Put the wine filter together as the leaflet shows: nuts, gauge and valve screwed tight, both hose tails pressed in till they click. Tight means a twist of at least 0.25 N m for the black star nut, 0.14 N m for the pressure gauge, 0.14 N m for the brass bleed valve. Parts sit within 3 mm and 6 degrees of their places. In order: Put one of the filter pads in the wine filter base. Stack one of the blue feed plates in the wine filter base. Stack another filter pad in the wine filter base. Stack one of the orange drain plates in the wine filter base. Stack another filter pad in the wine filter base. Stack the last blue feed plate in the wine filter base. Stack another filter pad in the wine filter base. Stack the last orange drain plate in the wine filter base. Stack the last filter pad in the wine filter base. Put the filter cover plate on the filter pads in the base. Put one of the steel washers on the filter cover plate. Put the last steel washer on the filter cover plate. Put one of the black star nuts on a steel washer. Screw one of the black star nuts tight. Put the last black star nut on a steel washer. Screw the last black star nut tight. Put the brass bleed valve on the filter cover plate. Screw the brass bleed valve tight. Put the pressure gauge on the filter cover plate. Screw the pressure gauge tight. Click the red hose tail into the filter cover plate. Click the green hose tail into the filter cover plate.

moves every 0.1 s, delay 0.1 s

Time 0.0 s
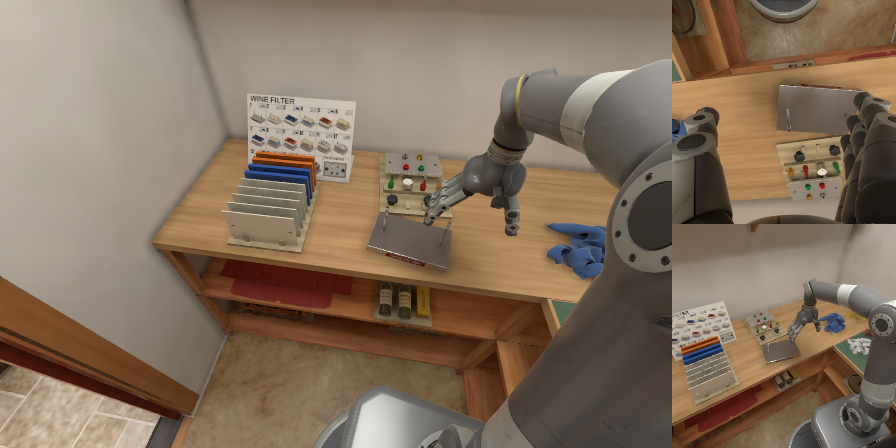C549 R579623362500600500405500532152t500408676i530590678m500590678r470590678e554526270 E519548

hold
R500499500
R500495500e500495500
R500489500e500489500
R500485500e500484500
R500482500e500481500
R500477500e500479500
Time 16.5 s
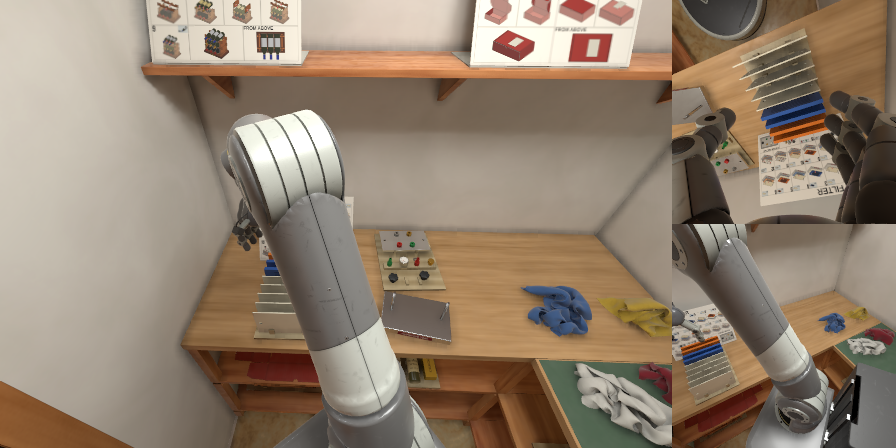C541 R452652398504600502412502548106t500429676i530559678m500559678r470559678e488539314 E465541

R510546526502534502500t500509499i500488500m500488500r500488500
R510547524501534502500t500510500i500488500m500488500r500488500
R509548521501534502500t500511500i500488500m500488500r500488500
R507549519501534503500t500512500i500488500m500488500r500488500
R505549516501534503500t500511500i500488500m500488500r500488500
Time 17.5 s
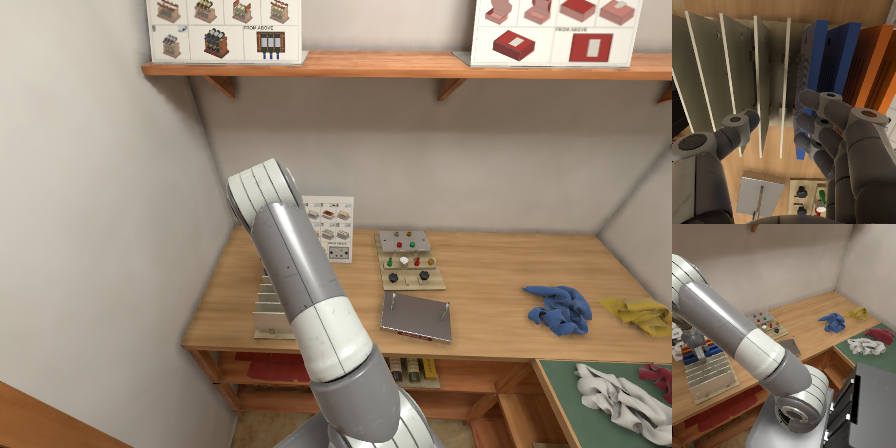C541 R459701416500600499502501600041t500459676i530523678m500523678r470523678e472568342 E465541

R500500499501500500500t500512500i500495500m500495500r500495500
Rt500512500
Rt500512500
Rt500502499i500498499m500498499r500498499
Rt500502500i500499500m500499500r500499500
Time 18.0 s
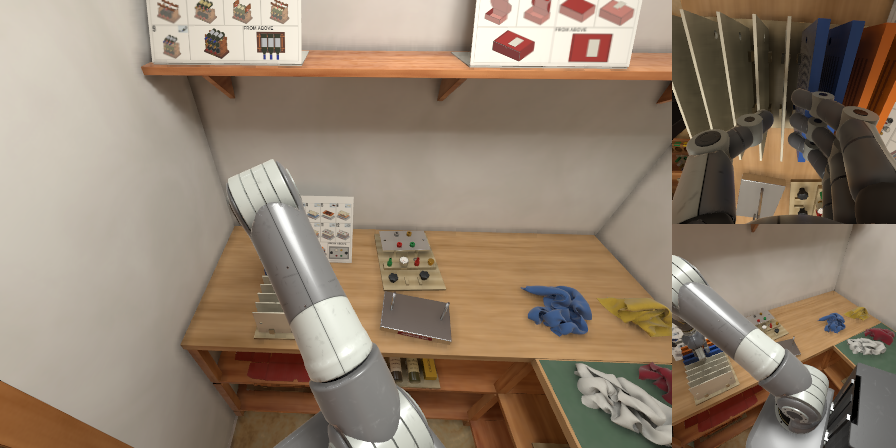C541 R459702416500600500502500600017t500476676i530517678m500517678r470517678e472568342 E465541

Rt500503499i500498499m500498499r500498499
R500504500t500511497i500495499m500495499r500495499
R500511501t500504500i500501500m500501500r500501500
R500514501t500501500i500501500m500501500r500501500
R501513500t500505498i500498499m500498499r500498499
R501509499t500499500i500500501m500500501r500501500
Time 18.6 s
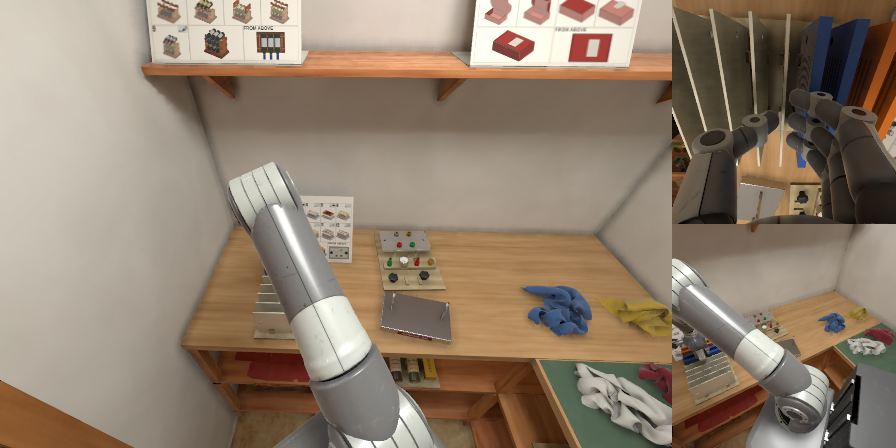C541 R459706416500600500502500600010t500482675i530515677m500515677r470515677e472571344 E465541

R500507499t500504499i500498499m500498499r500498499
R500508500t500506498i500497499m500497499r500497499e496506502
R500508500t500498502i500502500m500502500r500502501
R500506500
hold
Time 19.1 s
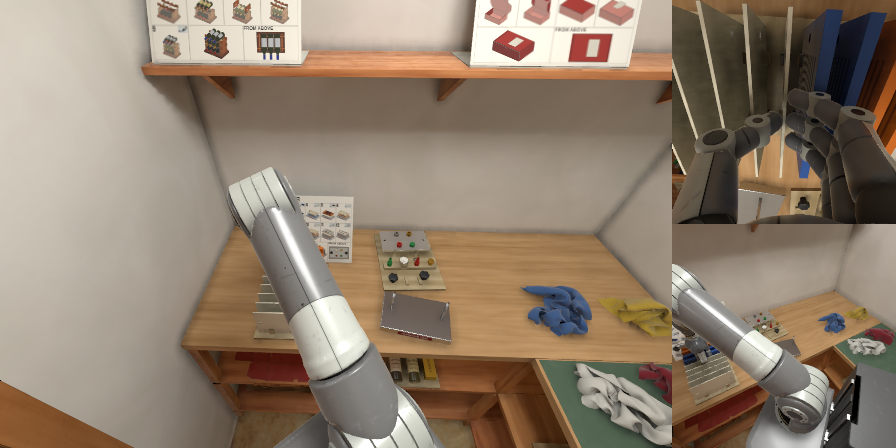C541 R459711416500600500502500600003t500486673i530513677m500513677r470513677e470574345 E465541

R500500500i500502501m500502501r500502501
Rr500502501
hold
Rt500504500i500497500m500497500r500497500
R500501500t500505500i500496500m500496500r500495500
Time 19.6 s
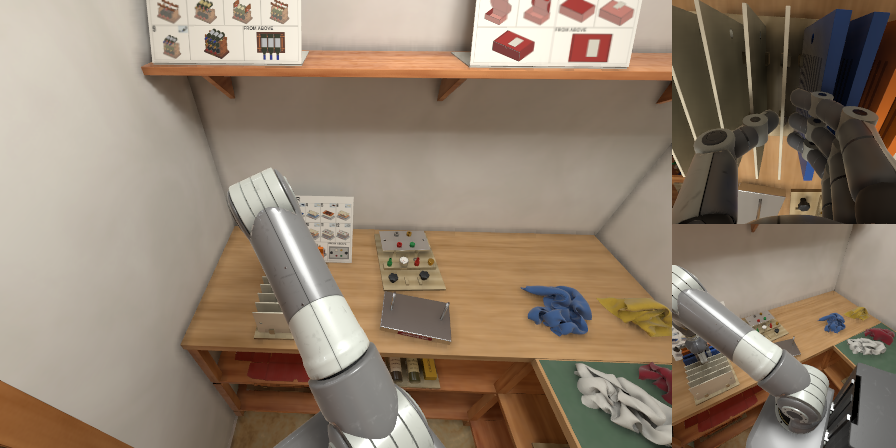C541 R459711416500600500502500600011t500482676i530516678m500516678r470516678e470574345 E465541

R500502500i500496500m500496500r500495500
R500503500t500505500i500496500m500496500r500495500
R500503500t500505500i500496500m500496500r500495500
R500503500499500500500t500499500i500496500m500496500r500500499
Rt500504498i500499499m500499499r500498499
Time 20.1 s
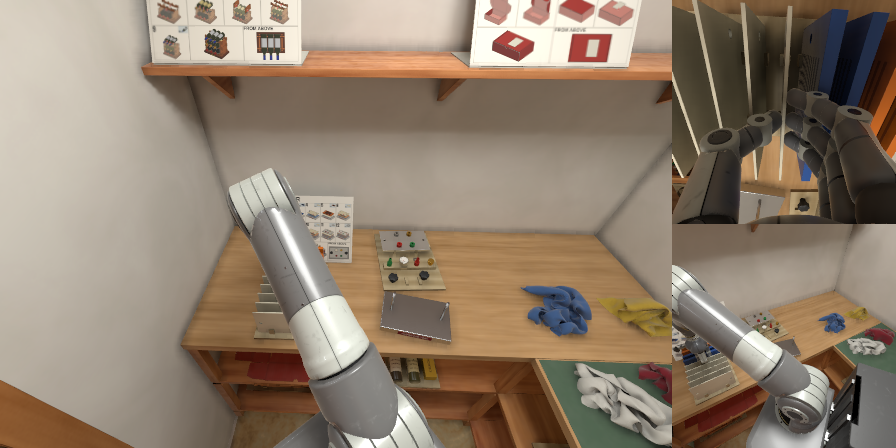C541 R459711417500600501502499600001t500486676i530511678m500511678r470510679e470574346 E465541

Rt500512494i500496497m500496497r500494497
Rt500520490i500493496m500493496r500491496
Rt500520490i500492496m500492496r500490496
R500500499
R500497499t500518491
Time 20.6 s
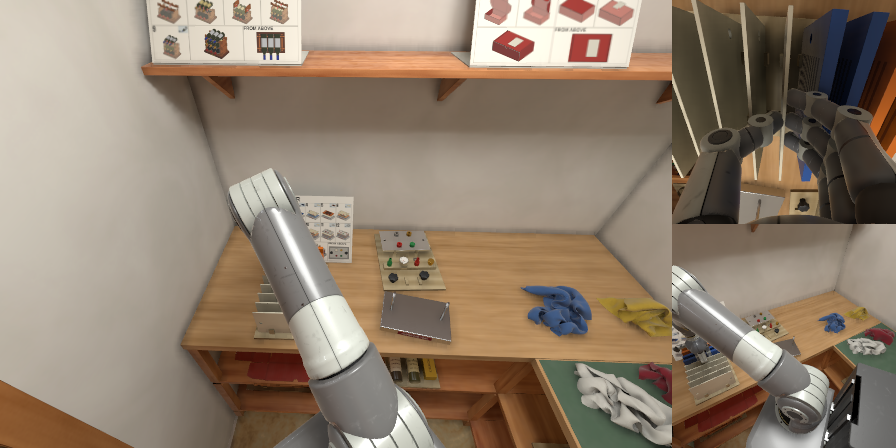C541 R459711417500600501502499600000t500488675i530510677m500510677r470510677e470574346 E465541

R500489500
R500478500
R501464499
R501453499
R500448500
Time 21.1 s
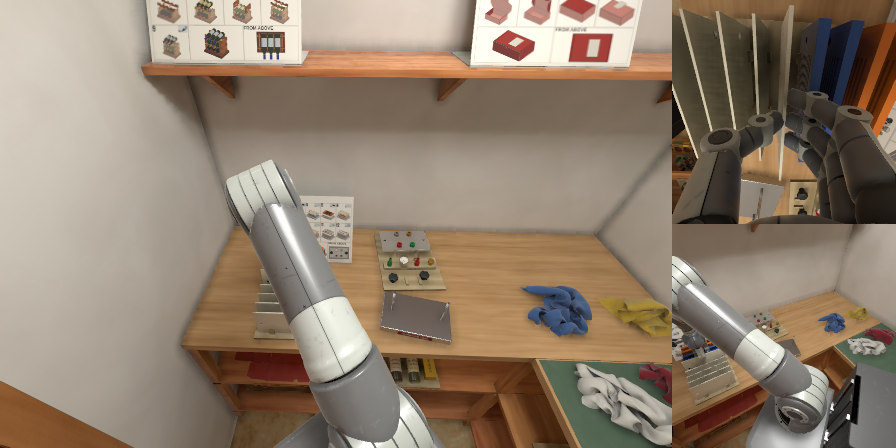C541 R459699416500600500502500600000t500488675i530510677m500510677r470510678e472568342 E465541

R501448500500501501500
R505450499501505504500
R513453497502510508500
R526461494503516515500
R537470491504522521500
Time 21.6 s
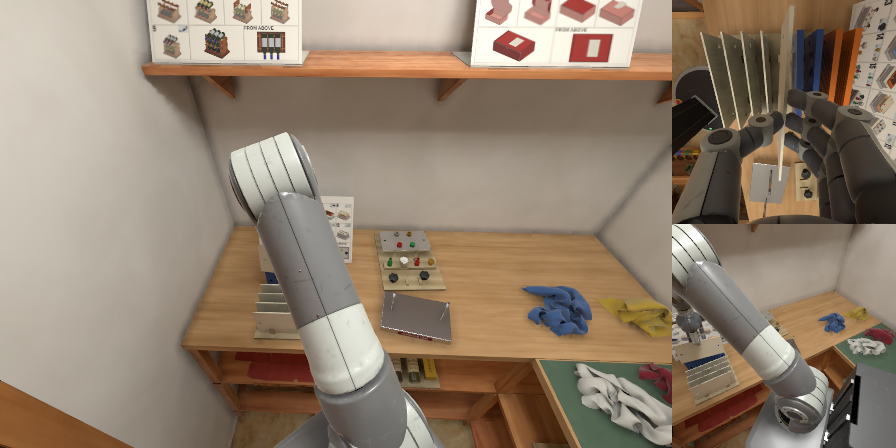C541 R463672415490599504513497599000t500488675i530510677m500510677r470510678e480552331 E465541

R545480489504524523500
R548487487503524524500
R549493486503525524500
R551497486503525524500e539490489
R552501485503524524500
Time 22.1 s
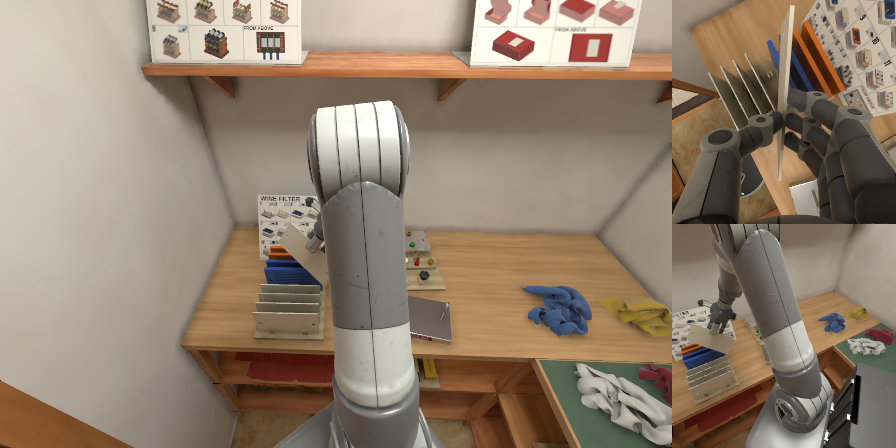C541 R484663410458588522553504585000t500488675i530510677m500510677r470510678e506537320 E465541

R551505484502524524500
R551508484502525524500
R550509484502525523500
R549511484502524523500
R549514484502524523500
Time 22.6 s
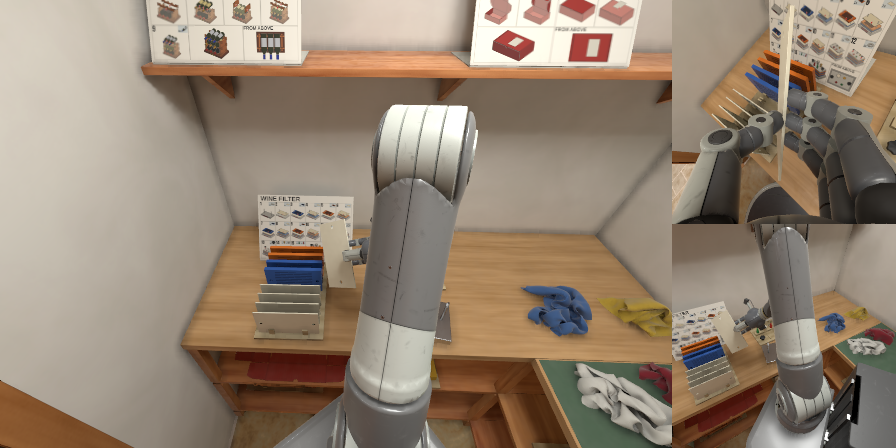C541 R515665401441560554580535550000t500488675i530510677m500510677r470510678e525538322 E465541

R548516484502525523500
R546518483502525524500
R544520483501525524500
R542521483501525523500
R540523483501525523500
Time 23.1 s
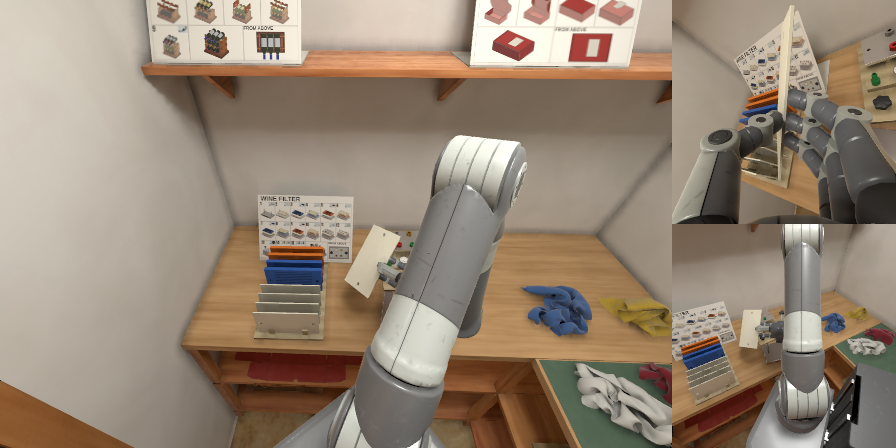C541 R539673394451536579574565517000t500488675i530510677m500510677r470510678e549553333 E465541

R538524483502525523500
R536526483502525523500
R533527484501526523500
R529529485500526522500
R525531485500526521500
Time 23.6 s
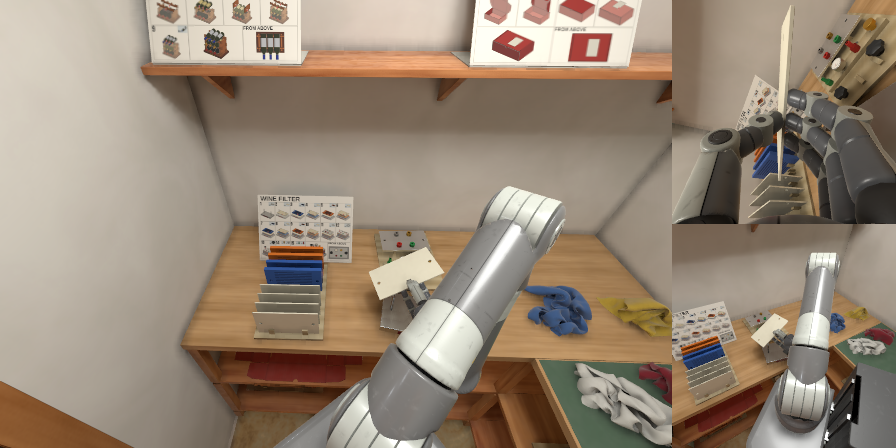C541 R562688384487518598535593487000t500488675i530510677m500510677r470510678e575576336 E465541

R519533485500526520500
R514534487500524519500
R508532491500517513500
R502526496500509506500
R500514499500503502500
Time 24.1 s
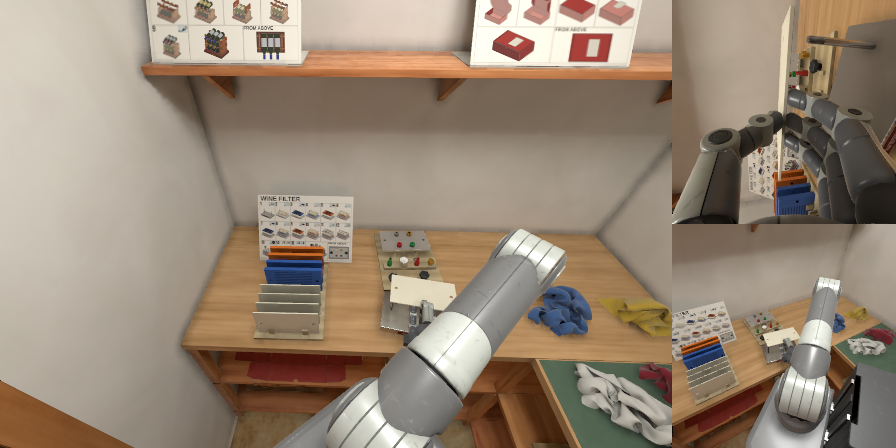C541 R572704378520519596498598481000t500488675i530510677m500510677r470510678e588600336 E465541

R499504500
hold
hold
R500500500
hold
R500502500
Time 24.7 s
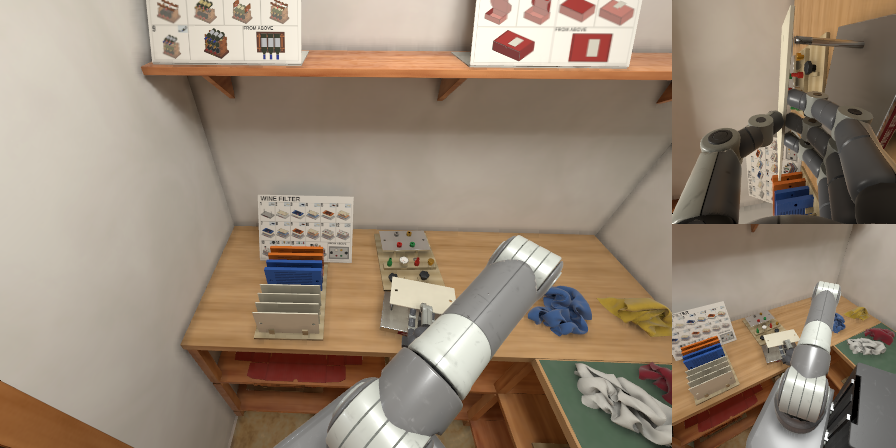C541 R572708377522519596496598481000t500488675i530510677m500510677r470510678e589605336 E465541

R499505500501499499500
R499507501502499499500
R500506501
R500505501
R500504501
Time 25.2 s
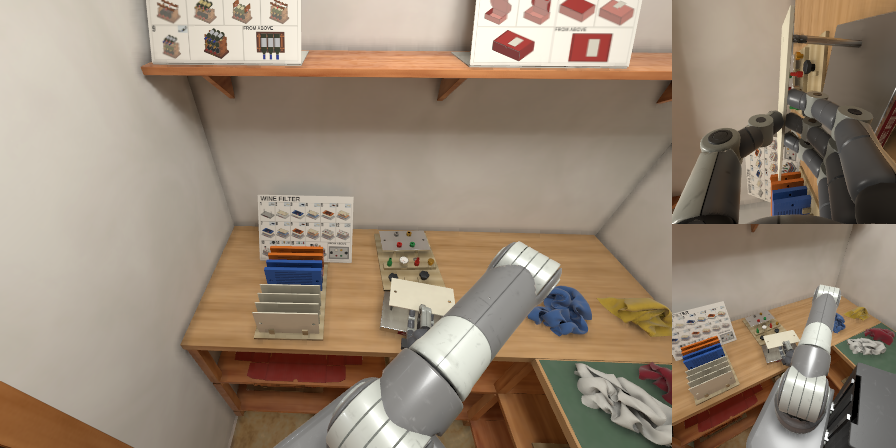C541 R572711378522517596497598483000t500488675i530510677m500510677r470510678e590609336 E465541

R500503500e503501498
R499502499
R499501498
R499501498
R499501499
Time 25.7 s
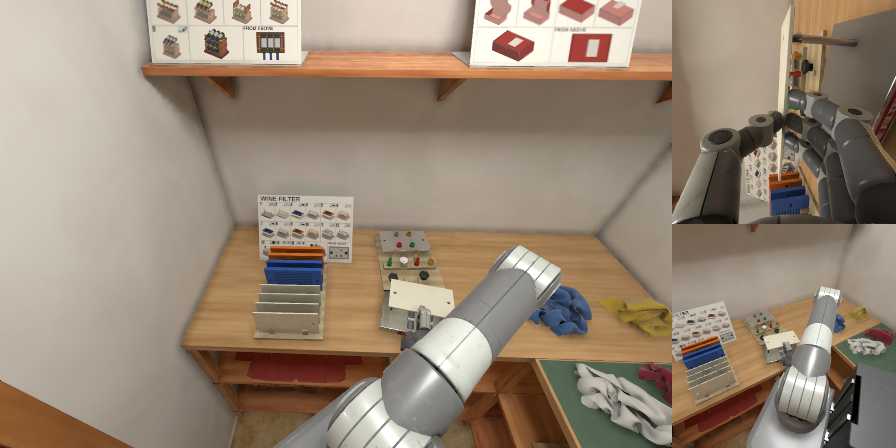C541 R571712378522517596497598483000t500488675i530510677m500510677r470509678e591611335 E465541

R500503500
hold
R500501500
hold
hold
R500513501497500501500
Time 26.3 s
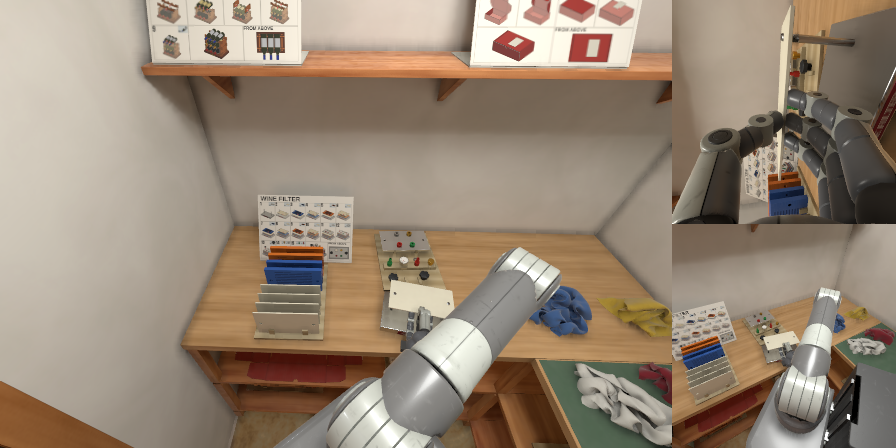C541 R571713377522517596497598483000t500488675i530510677m500510677r470510678e591612335 E465541

R500525501494500501500
R500529501492500501500
R500527501492500502500
R500523501494500502500
R500518500496501501500
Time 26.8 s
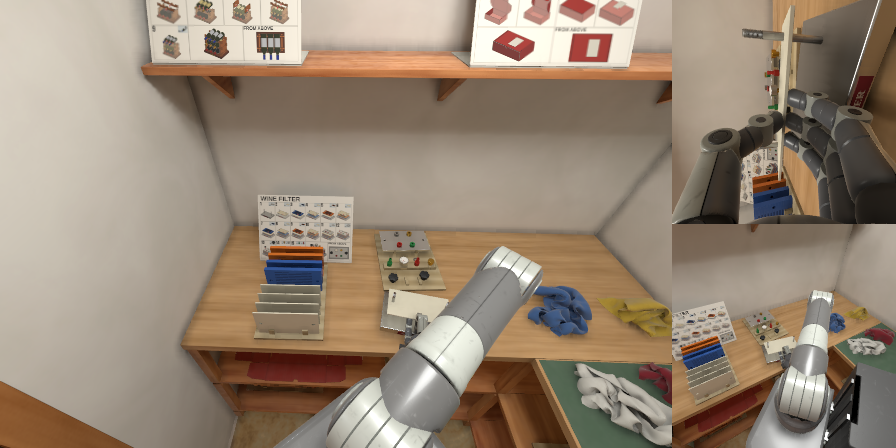C541 R572725378521527594495596473000t500488675i530510677m500510677r470509678e587616341 E465541

R501509500
R500502500499500500500
hold
hold
R500497500498501501500t500513495i500493498m500493498r500492497
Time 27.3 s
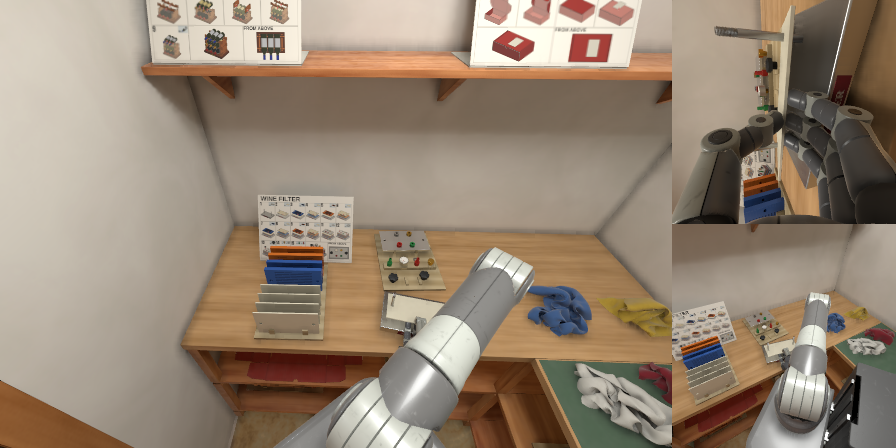C541 R572730378521531593494595470000t500488675i530510677m500510677r470509678e586619342 E465541

R500495499497501502500t500504498i500498499m500498499r500497499
R499497498t500499500i500501500m500501500r500501500
R499500497t500498500i500502500m500502500r500502500
R499502495t500497500i500503500m500503500r500503500
R498504493t500496500i500504500m500504500r500504500
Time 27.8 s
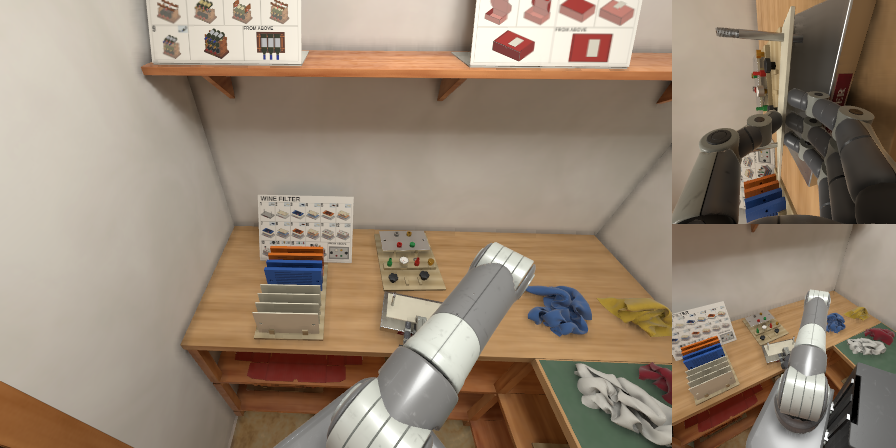C541 R571729377521534592492594467002t500486676i530512677m500512677r470511678e585616342 E465541

R498505492t500494500i500506500m500506500r500507500
R498505491r500506500
R498507490t500496500m500504500
R496506490499498499500r500502500
R490487498497488491500
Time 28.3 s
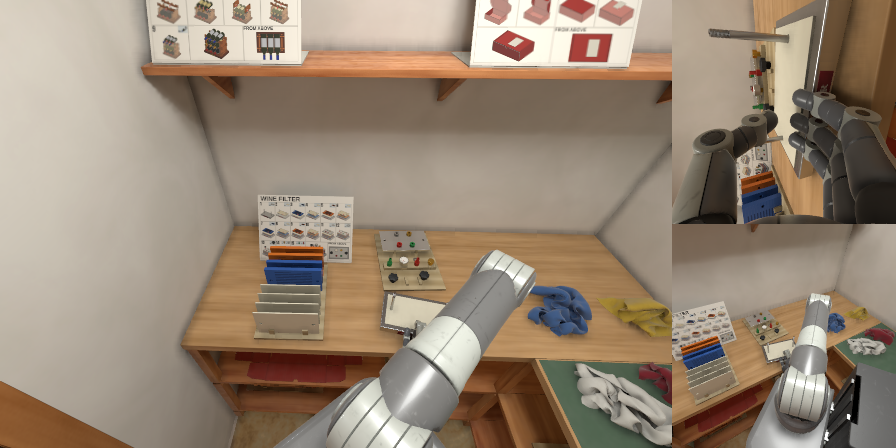C541 R570732373521534592492594467015t500480676i530518677m500518677r470518678e587621341 E465541

R482466507495477483500r500501500e484451512
R475459514494472480500
R470462517495471480500
R467466519496470480500
R464469521496470480500
